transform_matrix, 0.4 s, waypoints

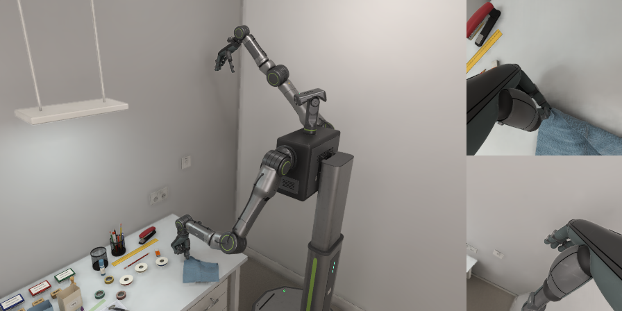R 709 -64 1771, 1 0 -100, 100 0 1, 114, tips 18 -13 147, 25 124 148, 5 125 149, -15 125 145, -33 123 122. L 490 474 774, -42 4 -91, -90 11 42, 0, tips 17 -56 145, 19 -67 150, 8 -53 75, -12 -51 67, -26 -50 61. Camera -611 1406 1950, 60 -72 -36, -76 -65 3
right matrix: 0.001 1.000 0.005 0.709 1.000 -0.001 -0.003 -0.064 -0.003 0.005 -1.000 1.771; gripper: 0.114; thumb: 0.018 -0.013 0.147; index: 0.025 0.124 0.148; middle: 0.005 0.125 0.149; ring: -0.015 0.125 0.145; little: -0.033 0.123 0.122
left matrix: -0.115 -0.902 -0.415 0.490 -0.993 0.109 0.038 0.474 0.011 0.417 -0.909 0.774; gripper: 0.000; thumb: 0.017 -0.056 0.145; index: 0.019 -0.067 0.150; middle: 0.008 -0.053 0.075; ring: -0.012 -0.051 0.067; little: -0.026 -0.050 0.061

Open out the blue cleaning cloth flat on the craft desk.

right matrix: 0.001 1.000 0.005 0.709 1.000 -0.001 -0.002 -0.064 -0.002 0.005 -1.000 1.771
left matrix: -0.094 -0.901 -0.423 0.532 -0.996 0.085 0.039 0.472 0.001 0.425 -0.905 0.770; thumb: 0.023 -0.088 0.126; index: 0.028 -0.023 0.124; ring: -0.012 -0.050 0.067
